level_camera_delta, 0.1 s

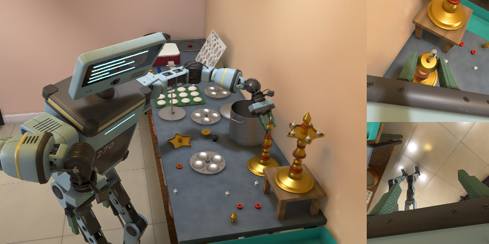R -266 787 727, 0 100 0, -55 0 -84, 110. L 404 922 1408, 35 68 -64, -89 2 -46, 37. Base. Camera 1169, 0 54 84, 100 0 0

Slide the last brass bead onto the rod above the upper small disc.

R500500500 L500527500500500500491 B500500500
